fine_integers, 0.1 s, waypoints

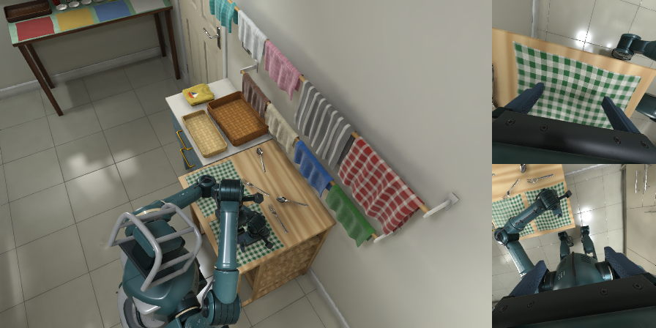R 286 -36 522, 0 0 -100, 0 -100 0, 110. L 439 32 52, 1 0 -100, -100 0 -1, 110. Base. Camera 72 -460 1510, 30 50 -81, 88 -48 3
28615,-3593,52226,-31410,5,-5,11000,43942,3243,5156,-22200,22194,-99,11000,0,0,0

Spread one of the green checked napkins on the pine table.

28598,-3592,52277,-31410,5,-4,11000,43925,3328,3101,-22272,22110,-100,11000,5,-54,0
